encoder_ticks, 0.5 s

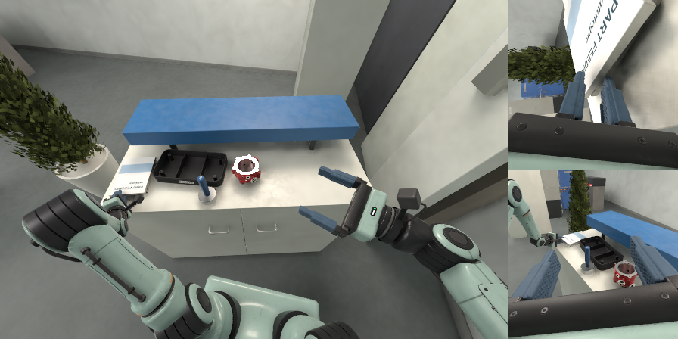R joints -24 -31 -18 132 64 55 66, 251 -74 1271, 36 93 -7, 92 -35 20, 94. L joints 45 20 -22 121 -27 -49 103, 280 646 931, 66 63 -41, -29 -28 -91, 24. Torso joints 337. Camera 28 15 1615, 59 12 -80, 20 -98 0
1780,1698,1844,3552,2773,2670,2801,94,2555,2276,1793,3425,1737,1495,3219,24,337

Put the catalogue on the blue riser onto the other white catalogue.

1780,1698,1844,3552,2772,2670,2801,94,2551,2200,1788,3474,1698,1560,3225,40,337
